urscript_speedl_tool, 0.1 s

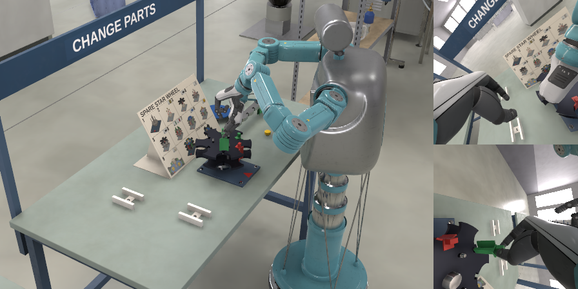R 43 1133 1850, -49 87 -1, 0 -1 -100, 0, tips 15 37 124, 17 55 126, 6 45 62. L 45 1002 1753, 0 100 0, 96 0 -27, 14, tips 15 -27 124, 15 -67 125, 7 -44 74. Base. Camera 1348, 1 54 84, 100 -1 0

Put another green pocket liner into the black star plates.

speedl(in_tool([0.010, -0.001, 0.023, -0.09, 0.02, 0.05]), a=5) # right
rq_move(255) # right
set_thumb([0.000, 0.000, 0.000]) # right
set_index([0.000, 0.000, 0.000]) # right
set_middle([0.000, 0.000, 0.000]) # right
speedl(in_tool([0.000, 0.000, 0.000, 0.00, 0.00, 0.00]), a=5) # left
rq_move(219) # left
set_thumb([0.000, 0.000, 0.000]) # left
set_index([0.000, 0.000, 0.000]) # left
set_middle([0.000, 0.000, 0.000]) # left
set_base([0.000, 0.000, 0.00])
